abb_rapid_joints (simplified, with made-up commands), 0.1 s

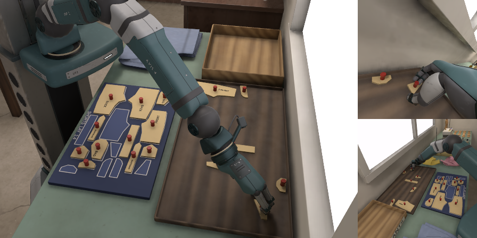R joints 2 58 70 2 25, 833 4 24, 27 25 -93, 92 -37 17, 35, tips 16 22 124, 24 72 126, 7 72 125. Torso joints 556. Base. Camera 1023 -493 738, -50 55 -67, 74 67 0
MoveAbsJ [1.8,58.5,69.9,1.8,25.1], v10, fine, tool0;
g_MoveTo 35.0;
Set_thumb [15.6,22.1,124.0];
Set_index [24.0,72.0,125.5];
Set_middle [6.7,72.3,125.4];
Set_torso [555.8];
Set_base [0.0,0.0,0.0];

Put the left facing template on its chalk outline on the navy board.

MoveAbsJ [1.7,56.5,73.9,0.0,25.1], v200, fine, tool0;
g_MoveTo 36.7;
Set_thumb [15.0,20.1,124.2];
Set_middle [6.6,72.3,125.3];
Set_base [0.1,0.0,0.0];
